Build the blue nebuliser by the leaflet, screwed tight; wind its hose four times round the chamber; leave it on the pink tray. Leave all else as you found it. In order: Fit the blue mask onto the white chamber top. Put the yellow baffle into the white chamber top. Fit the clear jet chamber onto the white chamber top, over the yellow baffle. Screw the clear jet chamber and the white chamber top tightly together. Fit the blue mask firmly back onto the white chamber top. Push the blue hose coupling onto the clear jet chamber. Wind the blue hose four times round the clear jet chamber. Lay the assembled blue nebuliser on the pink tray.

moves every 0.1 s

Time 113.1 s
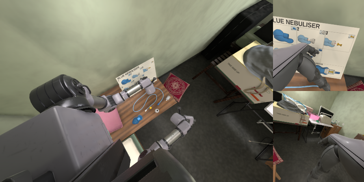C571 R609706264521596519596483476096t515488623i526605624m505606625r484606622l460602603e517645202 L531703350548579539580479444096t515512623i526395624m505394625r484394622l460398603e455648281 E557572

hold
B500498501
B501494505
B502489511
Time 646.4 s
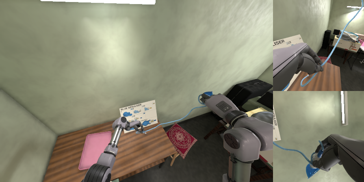C540 R595588332534552578435453560026t514525625i522565625m505568626r488543556l472540551e590638235 L513688340563570466445509417000t515463626i521447626m505450627r488457556l472460551e459635260 E506540

R463469537519489512500 L491500503488488491500
R459469535518488514500 L491502501487488491500
R455470531517487516500 L491502500487489491500
R453471528516485518500 L493501500487489491500
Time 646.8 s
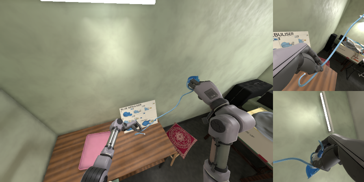C540 R577575347512535593439429534026t514525625i522565625m505568626r488543556l472540551e575636245 L510687341577554466460499408000t515463626i521447626m505449627r488457556l472460551e455638258 E506540

R452472523514484520500 L494501499488490490500
R452471520512483522500 L496500499489491490500
R451471516510482524500 L498498499490492490500
R452471512509481524500 L500496499491492490500
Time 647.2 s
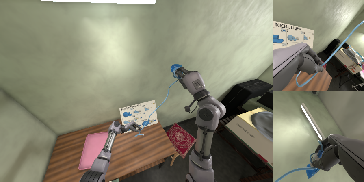C540 R556562356482517597459409508026t514525625i522565625m505568626r488543556l472540551e563632253 L508687340587538469472488405000t515463626i521447626m505449627r488457556l472460551e452641255 E506540

R456472506506481523500 L502494498492493490500
R458472503504480523500 L503493498493494490500
R461473499502479522500 L506491499494495491500
R467477497500480520500 L506492499495497492500
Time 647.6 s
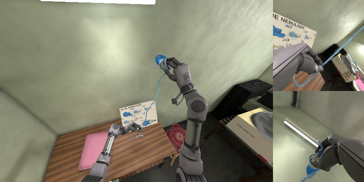C540 R538550358453500588490401495026t514525625i522565625m505568626r488543556l472540551e554628257 L510683340594523474478482404000t515463626i521447626m505449627r488457556l472460551e452644251 E506540

R478485496500486513500 L505495498497498495500
R492494498500494505500 L501498500499499498500
L501499500
hold
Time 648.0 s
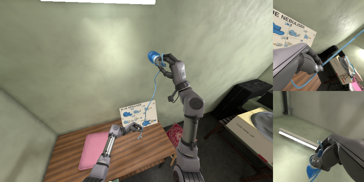C540 R532546356443495582502400495026t514525625i522565625m505568626r488543556l472540551e552626258 L511682340595518475479480404000t515463626i521447626m505449627r488457556l472460551e452645251 E506540

hold
R489492496499490507500 L503497499498499497500
R479485492497480514500 L506494498497498495500
R476482488495475517500 L507493498497498494500
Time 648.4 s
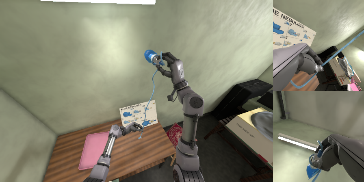C540 R527543355433490574512401498026t514525625i522565625m505568626r488543556l472540551e552625259 L512680340596514476479478405000t515463626i521447626m505449627r488457556l472460551e452645250 E506540

R479485486494474516500 L506493498498498495500
R483490485493474515500 L503496499498497497500
R487493485492474515500 L501498500498497498500
R491496486491474514500 L497501500499497499500
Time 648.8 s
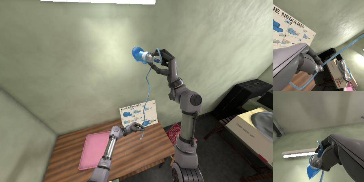C540 R519538348414479547531406516026t514525625i522565625m505568626r488543556l472540551e551623260 L514678339597508479482477405000t515463626i521447626m505449627r488457556l472460551e453647247 E506540

R495499487490474514500 L494503500499497500500
R500502487489475513500 L491504500499497501500
R504504487488475512500 L491504500500497502500
R508503487488475512500 L491505500500498503500
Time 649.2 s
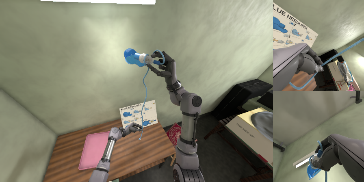C540 R518538341407467519538418542026t514525625i522565625m505568626r488543556l472540551e552625259 L511680339598509483486476404000t515463626i521447626m505449627r488457556l472460551e452648245 E506540

R512504487488474511500 L492505500500498503500
R516504486488474510500 L493504500500498503500
R519505484487474508500 L494503499501498503500
R521504482487474507500 L494502497502499504500
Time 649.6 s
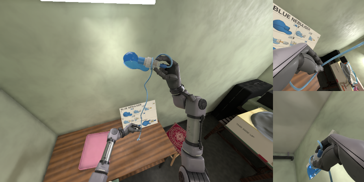C540 R525539334411455492528433569026t514525625i522565625m505568626r488543556l472540551e559627257 L508681339598514486490475404000t515463626i521447626m505449627r488457556l472460551e451650243 E506540

R523504481487473505500 L493502497502499505500
R525504479487472503500 L492500497502499505500
R526505476487473501500 L490499497502499505500
R527507472486473498500 L487499496502499506500
